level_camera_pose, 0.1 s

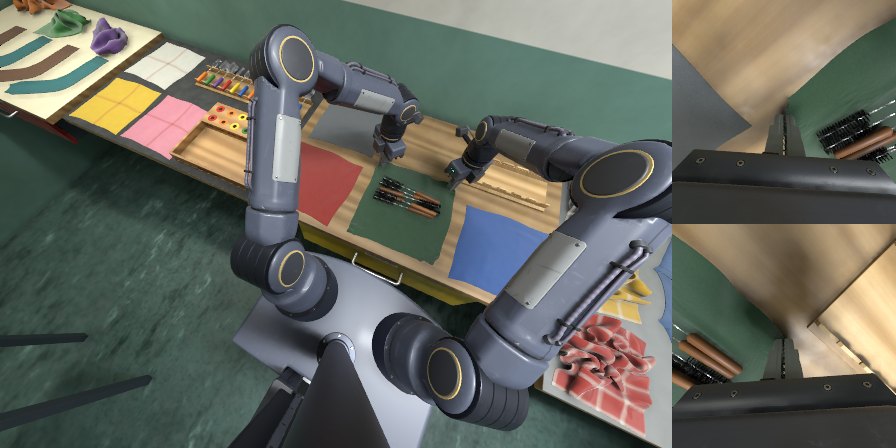R 373 624 409, 0 100 0, 93 0 36, 2. L 158 623 501, 0 100 0, 39 0 -92, 2. Base. Head 30 66. Camera 1464, 0 92 40, 100 0 0
R593656352500600500593500536002 L539656375500600500539500408002 B500500500 E500500

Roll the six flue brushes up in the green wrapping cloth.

R594656354500600500594500534003 L540656378500600500535500406003
